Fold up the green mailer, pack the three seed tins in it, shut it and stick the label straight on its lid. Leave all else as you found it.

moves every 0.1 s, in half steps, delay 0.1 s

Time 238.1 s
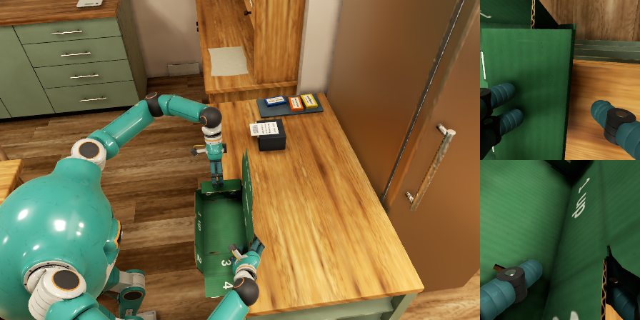C545 R497758407502546589583449525030t500477645i512524647m488524647e446728299 L472743467504595470492530595058t500534645i512456647m488461646e413705530

Ri500497499 Li500508500m500511500
Li500508500m500512500
Lm500511500
L503512499503500502500t500495501i500508500m500508500
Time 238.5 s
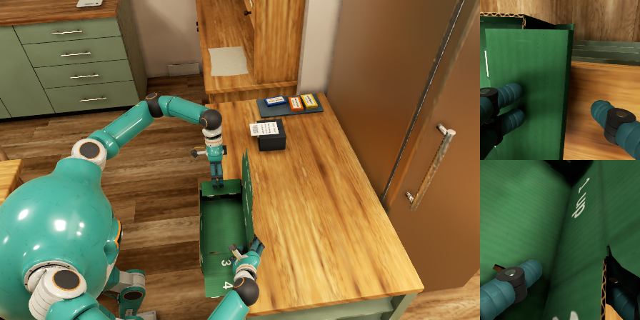C545 R497758407501546589583450525030t500477645i512524647m488524647e446728299 L472745467503595470492530595054t500534645i512462647m488463647e412706530

L511508490503502499500t500490501i500513500m500513500
L514502480501504498500t500494501i500513500
L514502473499502495500t500495500i500507500m500505500
L514504469495500492500t500497500i500506500m500504500
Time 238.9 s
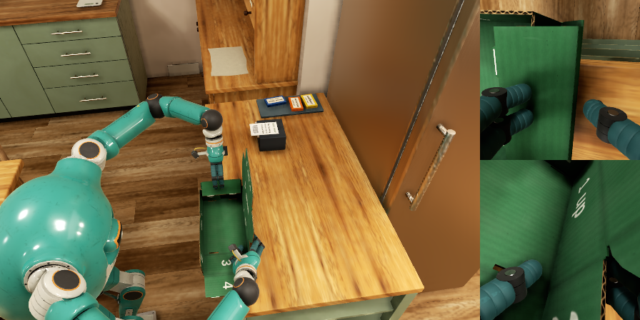C545 R497758407502546589583449525030t500477645i512524647m488524647e446728299 L473744465504595470494531595038t500527646i512471647m488473647e414706529

Rt500485503 L512506468492500490500t500494498i500503499m500503499
L510508471490500489500t500492498i500504499m500505499
L510514480490500489500t500491497i500505498m500505498
L512520491494500490500t500495499i500504499m500503499
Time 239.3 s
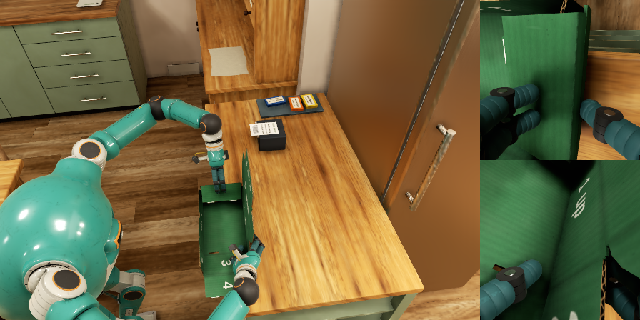C545 R497758407501546589583450525030t500476645i512524647m488524647e446728299 L475745458510593464496536593030t500523645i512476646m488477646e415708528

L512524503504500493500
Rt500484503 L516530505515498498500t500497500
L517536503528496500500
L515540502533496503500
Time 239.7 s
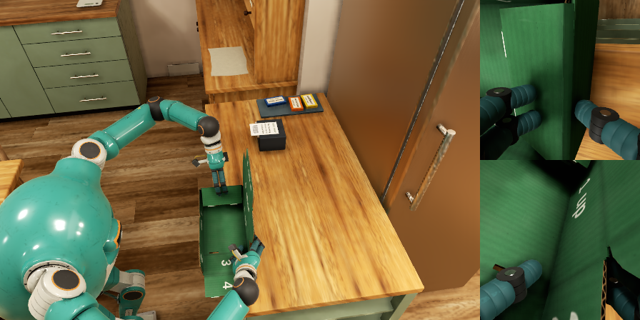C545 R497758407502546589583449525031t500476645i512524647m488524647e446728299 L477746457515592465498536593028t500520644i512472646m488477645e415709528

L512544503533494503500
L511546504530494504500
Ri500496500 L509548505
Ri500496499 Lm500504501
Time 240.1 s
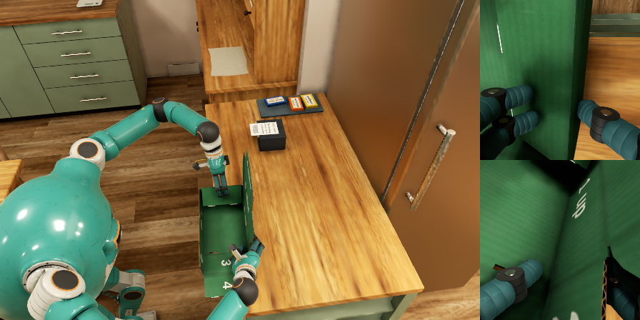C545 R497758407502546589582449524031t500477645i512525647m488524647e446728299 L478746456516597481496520598032t500522645i512471644m488476644e421707523

hold
hold
Ri500496499 L508524510501498503500
L506502510489500503500
L506496510479502499500
